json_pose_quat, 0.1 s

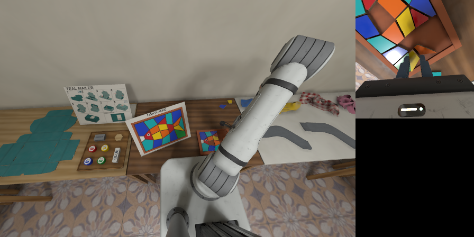R 307 -227 54, 0 0 -100, 84 -54 0, 23. Base. Camera -5 145 820, 56 -4 -83, -8 -100 0
{"arm": {"position": [0.307, -0.227, 0.054], "rotation": [0.002, -0.877, -0.480, 0.000], "gripper": 0.023}, "base": [0.000, 0.000, 0.000]}

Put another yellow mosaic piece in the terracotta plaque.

{"arm": {"position": [0.308, -0.228, 0.048], "gripper": 0.020}}
